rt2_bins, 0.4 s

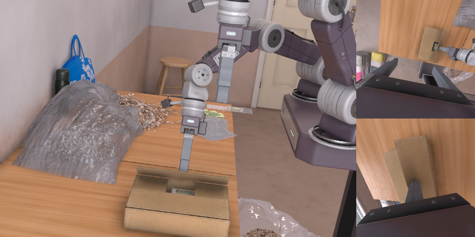R 457 221 123, 3 39 -92, 0 -92 -39, 0. L 389 401 414, 0 0 -100, 0 -100 0, 110. Camera 427 1375 685, 5 -94 -34, -99 -9 10

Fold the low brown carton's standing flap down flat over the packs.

0 128 140 99 128 128 128 254 128 128 128 128 128 128 0
